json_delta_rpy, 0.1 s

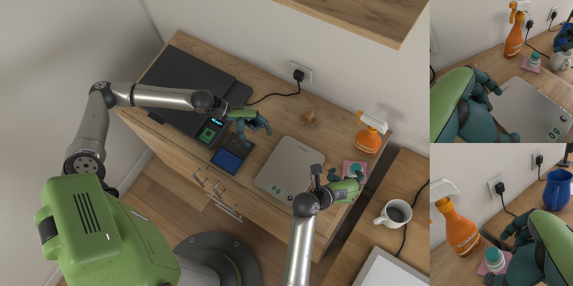R 672 -118 149, 50 50 -70, 72 -70 1, 36, tips 15 12 124, 15 82 125, 7 44 72, -10 41 62, -22 40 57. L 531 139 155, -9 -68 -73, -99 13 0, 42, tips 15 -7 124, 15 -86 125, 6 -44 74, -10 -40 66, -21 -39 59. Camera 332 -338 1350, 6 42 -91, 81 -55 -20

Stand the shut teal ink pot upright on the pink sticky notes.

{"right": {"position": {"x": -6.3, "y": 1.7, "z": 7.4}, "little": {"little_x": -0.1, "little_y": -0.3, "little_z": 1.2}}}
